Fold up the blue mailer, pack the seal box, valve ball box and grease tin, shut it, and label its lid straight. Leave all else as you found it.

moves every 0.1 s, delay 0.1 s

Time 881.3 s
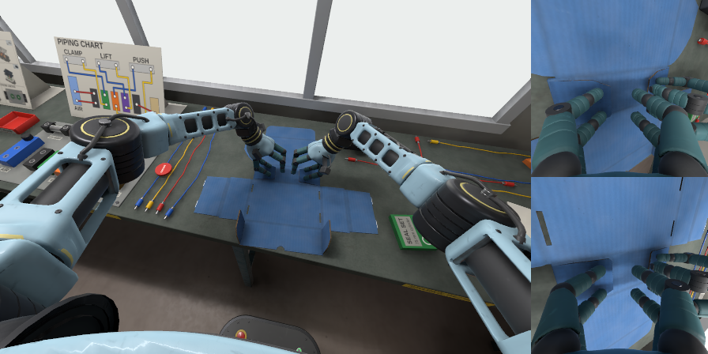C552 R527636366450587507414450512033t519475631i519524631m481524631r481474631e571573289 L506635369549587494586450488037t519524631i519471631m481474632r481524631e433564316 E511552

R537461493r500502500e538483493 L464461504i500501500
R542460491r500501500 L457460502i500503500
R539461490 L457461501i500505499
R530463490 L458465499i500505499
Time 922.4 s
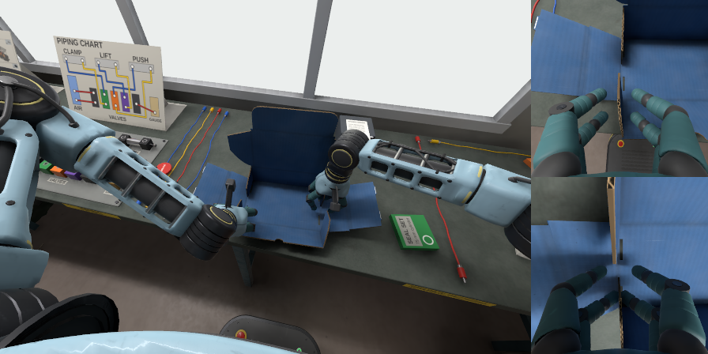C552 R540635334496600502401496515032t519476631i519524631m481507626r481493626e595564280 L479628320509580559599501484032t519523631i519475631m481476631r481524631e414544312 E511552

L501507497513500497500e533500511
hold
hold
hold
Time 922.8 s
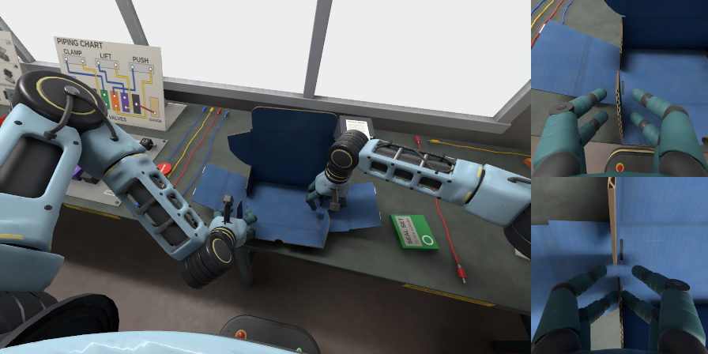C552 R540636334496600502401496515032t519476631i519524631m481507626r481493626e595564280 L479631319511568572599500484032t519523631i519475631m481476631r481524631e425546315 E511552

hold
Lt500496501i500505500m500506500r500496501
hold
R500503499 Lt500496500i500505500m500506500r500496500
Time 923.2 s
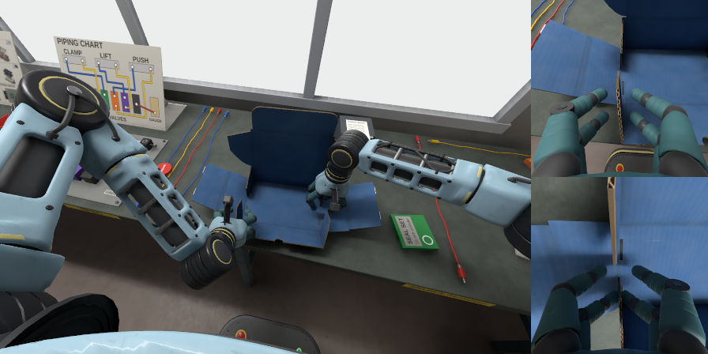C552 R540636334496600502401496515032t519476631i519524631m481507626r481493626e595564280 L479631319511568572599500484028t519522631i519477631m481478631r481522631e425546315 E511552

Lt500494500i500505500m500506500r500495500
Lt500494500i500505500m500506500r500494500
Lt500495500i500505500m500506500
Lt500494500i500505500m500506500r500495500
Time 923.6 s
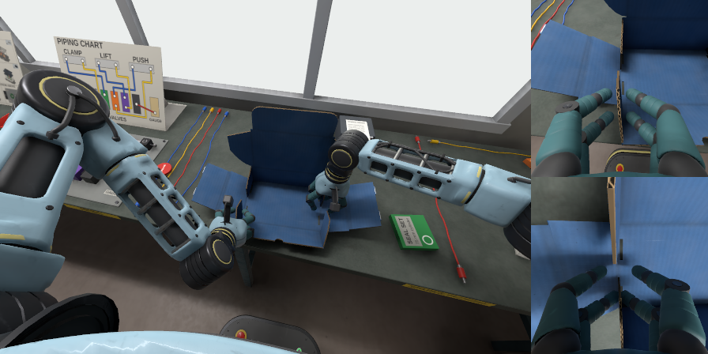C552 R540636334496600502401496515032t519476631i519524631m481507626r481493626e595564280 L479631319511568572599500485017t519516631i519482631m481484631r481517631e425546315 E511552

Lt500494500i500505500m500506500r500494500
Lt500494500i500505500m500506500r500494500
Lt500494500i500505500m500506500r500495500
L500500500499500501500t500495500i500505500m500505500
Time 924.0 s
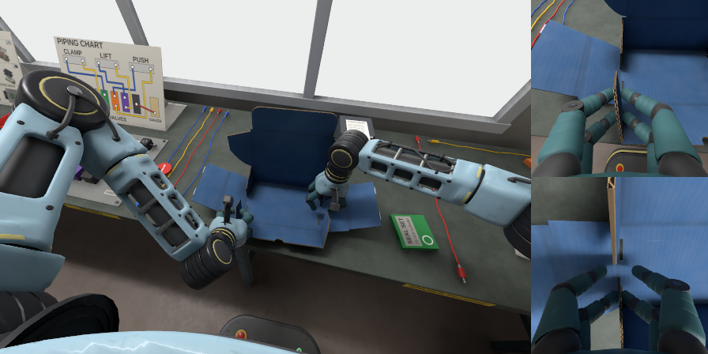C552 R540636334496600502401496515032t519476631i519524631m481507626r481493626e595564280 L479631319511568572599500485003t519508631i519489631m481492631r481511632e425546315 E511552

L500499503493500502500t500499499i500501499m500502499
L501498507487500502500t500492496i500513494m500513493r500485493
L501497510482500503500t500484490i500525485m500525484r500473484e475481490
L502497510481500503500t500479487i500532479m500531478r500466477e472487490
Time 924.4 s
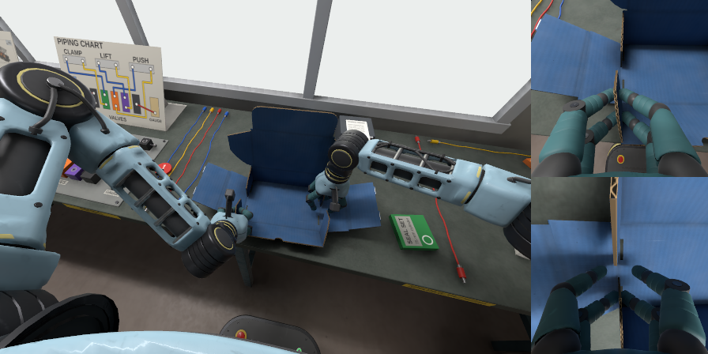C552 R540636334496600502401496515032t519476631i519524631m481507626r481493626e595564280 L479631321509576565599501485000t519505631i519491631m481495631r481509631e423543315 E511552

L502497509480501503500e474496489
L502497509480501502500t500481488m500530478e478500490
L502498510481500502500r500468478e482503493
L501499510481500502500e487505495
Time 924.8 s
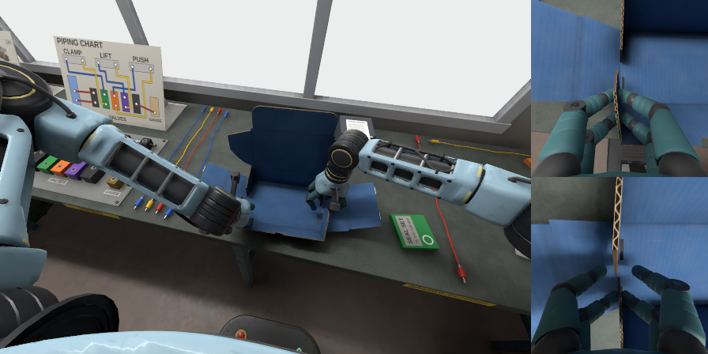C552 R540635334496600502401496515032t519476631i519524631m481507626r481493626e595564280 L480630324506590544599501484000t519504630i519491630m481495631r481508631e414540311 E511552

L501500510480500503500e494503498
L502501509480500503500e501501501
L502501509480500503500e506502503
L502502509480500503500e509502505
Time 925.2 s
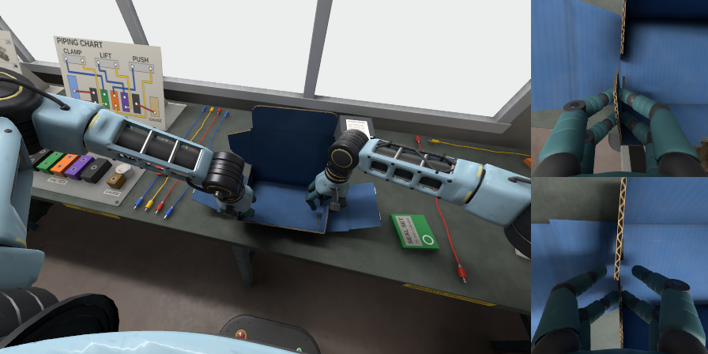C552 R540635334496600502401496515032t519476631i519524631m481507626r481493626e595564280 L480630327503597524599501484000t519504629i519492630m481495631r481508631e411541310 E511552

L502503509480500503500
L502503509481500502500
L502504508481500502500
L501504507482500502500
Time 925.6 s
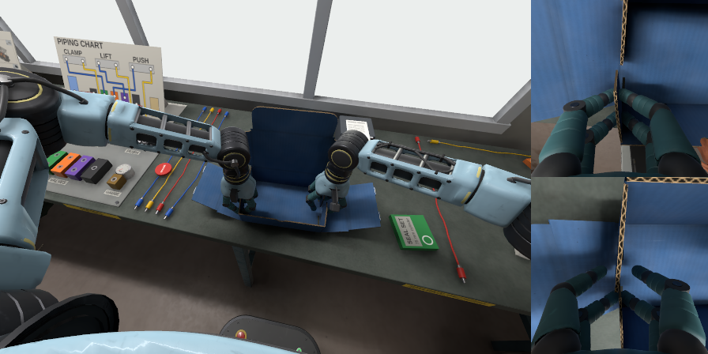C552 R540636334496600502401496515032t519476631i519524631m481507626r481493626e595564280 L481632330499600497599501484000t519504629i519492630m481495631r481508631e415543312 E511552

L501503505487500502500t499482489
hold
hold
hold
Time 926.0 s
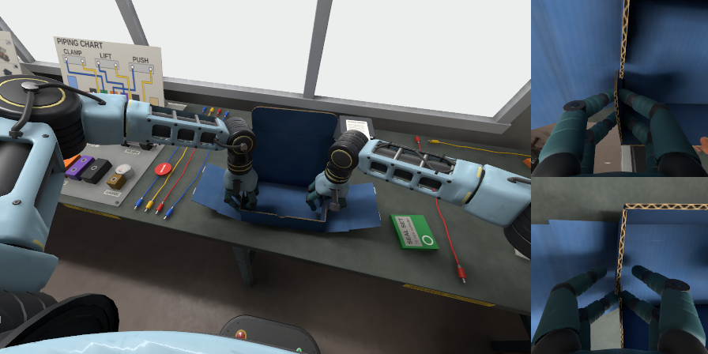C552 R540636334496600502401496515032t519476631i519524631m481507626r481493626e595564280 L481633332497598483599500484000t518504629i519492630m481495631r481508631e419547314 E511552

Rt500508500i500491500 L500500499499500500500
Rt500519497i500484495
Rt500520497i500483495
Rt500518495i500484493
Ri500486494
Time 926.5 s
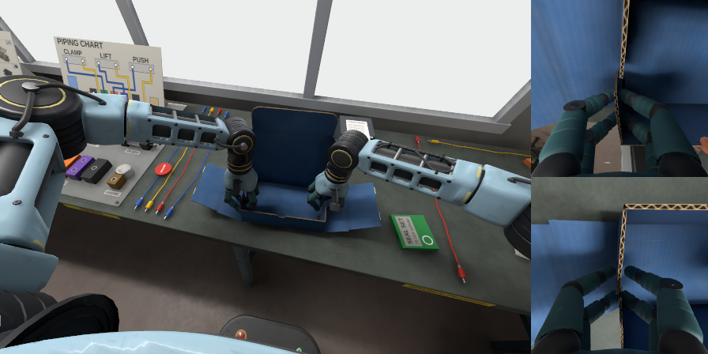C552 R540636334496600502401496515004t519492629i519511628m481507626r481493626e595564280 L481633332497598483599500484000t518504629i519492630m481495631r481508631e419547314 E511552

Rt500515494i500485493
Rt500520490i500485492
Rt499522488
hold
